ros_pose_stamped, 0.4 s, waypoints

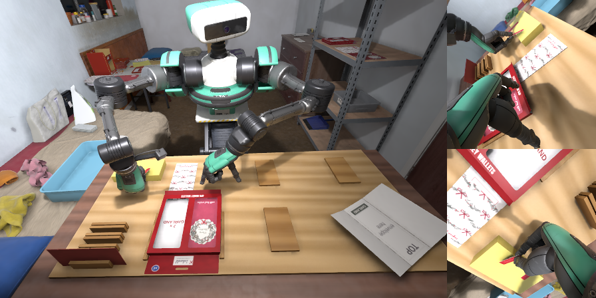R 508 -273 61, -83 -20 -52, 53 0 -85, 0, tips 15 39 124, 17 50 125, 6 45 63, -11 43 56, -22 42 50. L 555 -4 70, 7 5 -100, 0 100 5, 72, tips 15 12 123, 15 -106 124, 6 -43 74, -10 -40 66, -22 -39 60. Base. Camera 1010 29 542, -80 -3 -60, 0 100 -5
right_pose: {position: {x: 0.5078, y: -0.2727, z: 0.0606}, orientation: {x: -0.581, y: -0.650, z: 0.404, w: 0.278}}
right_gripper: {position: 0.0000}
right_thumb: {thumb_x: 0.0151, thumb_y: 0.0394, thumb_z: 0.1242}
right_index: {index_x: 0.0174, index_y: 0.0503, index_z: 0.1250}
right_middle: {middle_x: 0.0063, middle_y: 0.0445, middle_z: 0.0628}
right_ring: {ring_x: -0.0105, ring_y: 0.0430, ring_z: 0.0556}
right_little: {little_x: -0.0221, little_y: 0.0419, little_z: 0.0505}
left_pose: {position: {x: 0.5547, y: -0.0043, z: 0.0703}, orientation: {x: 0.002, y: 0.999, z: 0.023, w: 0.033}}
left_gripper: {position: 0.0716}
left_thumb: {thumb_x: 0.0149, thumb_y: 0.0121, thumb_z: 0.1230}
left_index: {index_x: 0.0150, index_y: -0.1057, index_z: 0.1237}
left_middle: {middle_x: 0.0064, middle_y: -0.0434, middle_z: 0.0740}
left_ring: {ring_x: -0.0102, ring_y: -0.0401, ring_z: 0.0658}
left_little: {little_x: -0.0218, little_y: -0.0387, little_z: 0.0598}
base: {forward: 0.0000, left: 0.0000, turn_left: 0.000}

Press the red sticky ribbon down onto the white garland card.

right_pose: {position: {x: 0.5129, y: -0.2527, z: 0.0906}, orientation: {x: -0.693, y: -0.554, z: 0.342, w: 0.309}}
right_thumb: {thumb_x: 0.0169, thumb_y: 0.0497, thumb_z: 0.1209}
right_index: {index_x: 0.0185, index_y: 0.0412, index_z: 0.1216}
right_middle: {middle_x: 0.0063, middle_y: 0.0446, middle_z: 0.0628}
right_ring: {ring_x: -0.0107, ring_y: 0.0433, ring_z: 0.0552}
right_little: {little_x: -0.0215, little_y: 0.0415, little_z: 0.0508}
left_pose: {position: {x: 0.5553, y: -0.0044, z: 0.0700}, orientation: {x: 0.002, y: 0.999, z: 0.023, w: 0.033}}
left_gripper: {position: 0.0712}
left_thumb: {thumb_x: 0.0149, thumb_y: 0.0114, thumb_z: 0.1237}
left_index: {index_x: 0.0149, index_y: -0.1058, index_z: 0.1238}
left_middle: {middle_x: 0.0064, middle_y: -0.0437, middle_z: 0.0736}
left_ring: {ring_x: -0.0103, ring_y: -0.0403, ring_z: 0.0648}
left_little: {little_x: -0.0216, little_y: -0.0401, little_z: 0.0585}
base: {forward: 0.0000, left: -0.0006, turn_left: 0.000}
